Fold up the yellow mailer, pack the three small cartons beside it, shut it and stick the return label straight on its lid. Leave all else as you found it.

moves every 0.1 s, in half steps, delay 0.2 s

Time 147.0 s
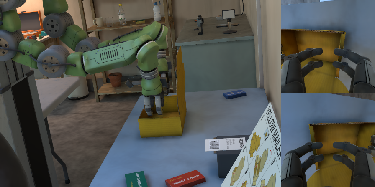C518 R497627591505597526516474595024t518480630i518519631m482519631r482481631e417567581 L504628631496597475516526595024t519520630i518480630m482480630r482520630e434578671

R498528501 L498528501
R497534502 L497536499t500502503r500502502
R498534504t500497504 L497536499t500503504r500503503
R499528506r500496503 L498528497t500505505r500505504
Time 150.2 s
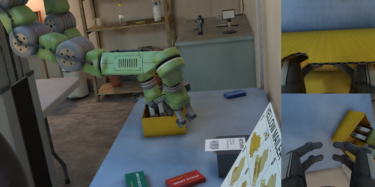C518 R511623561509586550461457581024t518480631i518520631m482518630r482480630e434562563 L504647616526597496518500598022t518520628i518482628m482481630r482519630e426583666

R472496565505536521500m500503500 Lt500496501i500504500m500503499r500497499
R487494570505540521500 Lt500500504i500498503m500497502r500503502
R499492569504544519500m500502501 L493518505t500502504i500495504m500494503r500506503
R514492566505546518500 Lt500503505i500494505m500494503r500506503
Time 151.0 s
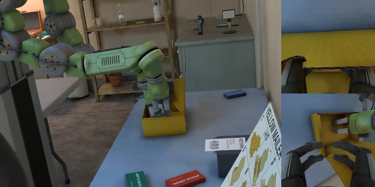C518 R508621586516587548526450583024t518480631i518520631m482521631r482480630e424564574 L503648616525597496518500598008t518514625i518489625m482484629r482516629e427584666

R515500507
hold
Lm500499500r500501500
Rm500500501 Lt500505505
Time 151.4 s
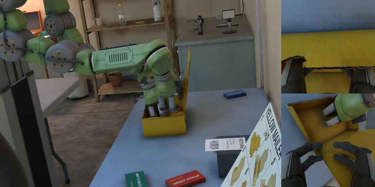C518 R513622589517586548535449579024t518480631i518520631m482521631r482480630e427563575 L503648616525597495518500598009t518514625i518489625m482482630r482518630e426584666

Rm500499500
hold
R493500500
R459500504 Li500492505
R421502508
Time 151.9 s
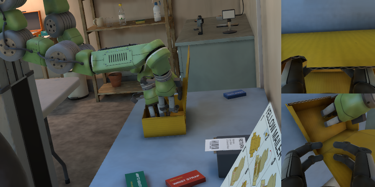C518 R513621589518586548535449579024t518480631i518520631m482520631r482480630e427563575 L503648616525597495518500598010t518514625i518488625m482481630r482519630e426584666

R398504507
R402504502
R438502499501500502500 Lt500505505
hold
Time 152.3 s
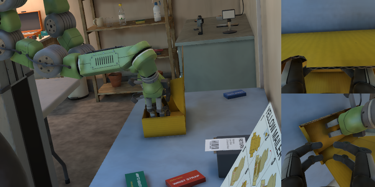C518 R497622590518586547535449579024t518480631i518520631m482520631r482480630e409566578 L503648616525597495518500598011t518514625i518488625m482481630r482519630e426584666

hold
R501502502
hold
R498500501
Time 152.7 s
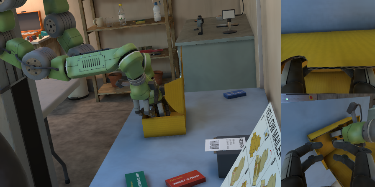C518 R492622590518586548535449579024t518480631i518520631m482520631r482480630e406566579 L503648616525597495518500598011t518514625i518487625m482481630r482519630e426584666

hold
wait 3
R500502500
hold
hold
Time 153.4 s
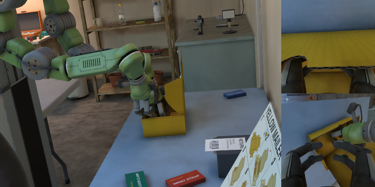C518 R492622590518586548535449579024t518480631i518520631m482520631r482480630e406567579 L503648616525597495518500598011t518514625i518487625m482481630r482519630e426584666

hold
R512502518479492495500 L495476521496496501500
R522506536459484489500e504512519 L496432537490492500500
R526504545448480487500 L501396540486490500500t500503502m500499501r500501501
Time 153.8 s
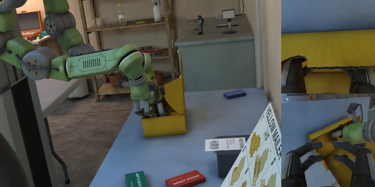C518 R493623590518588544533453582024t518480631i518520631m482520631r482480630e406567579 L502647618524597495517501598018t518517628i518484628m482481630r482519630e426584667

R522504546448480487500 L500394546487492502500
R519508542448480487500 L512416567486504507500i500499501
R518518536452482487500 L526448587485518513500m500499500r500501500
R520540532467488491500 L537472603484528516500
